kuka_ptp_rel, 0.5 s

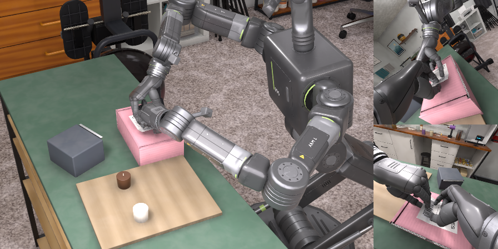R joints 118 33 -98 105 76 -50 82, 542 15 85, -7 46 -88, 99 16 1, 12, tips 15 27 124, 16 66 125, 7 43 72, -10 41 64, -21 39 58. L joints 94 46 -73 98 119 -47 -35, 534 50 86, 10 -42 -90, -21 88 -43, 0, tips 16 -38 123, 16 -58 124, 7 -45 63, -10 -43 56, -22 -42 51. Torso joints 168. Base. Camera 776 1286 988, -22 -79 -58, -96 27 0

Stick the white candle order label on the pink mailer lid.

R: PTP_REL {A1 -0.12, A2 0.09, A3 -0.07, A4 0.14, A5 -0.18, A6 0.09, A7 0.12}
R: GRIP(15.0)
R: SET_ring({ring_x 0.1, ring_y -0.1, ring_z 1.0})
L: PTP_REL {A1 -1.04, A2 3.48, A3 1.84, A4 -0.83, A5 4.71, A6 -3.89, A7 -6.14}
L: GRIP(1.2)
SET_torso({t1 0.9})
